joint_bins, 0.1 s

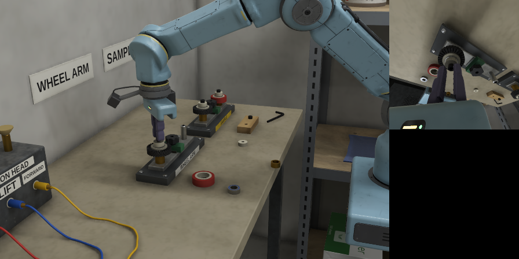R joints -41 44 -33 77 3 78 120, 612 231 956, 0 0 -100, 69 -72 0, 15. Torso joints 468. Camera 190 1119 1337, 33 -87 -36, -94 -34 -3

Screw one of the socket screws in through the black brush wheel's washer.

128 128 128 128 128 128 128 90 128
